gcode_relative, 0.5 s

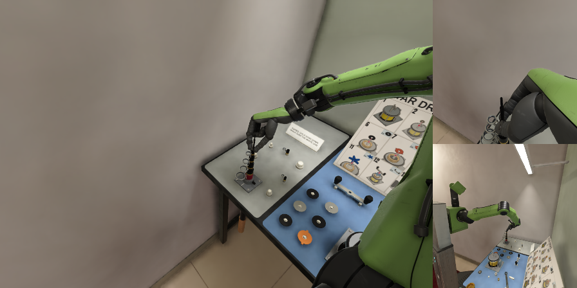R 461 -356 169, -23 51 -83, 91 42 0, 0, tips 15 38 124, 16 56 125, 7 45 62, -10 43 56. Base. Head -27 44. Camera 123 -65 608, 64 -32 -70, -46 -89 -2

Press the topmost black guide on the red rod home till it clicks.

G91 G1 X-1.1 Y1.2 Z-5.0 A-1.5 B-0.8 C-0.4 S0.0
M100 (thumb) 2.5 14.1 -8.9
M100 (index) 3.4 -14.4 -9.2
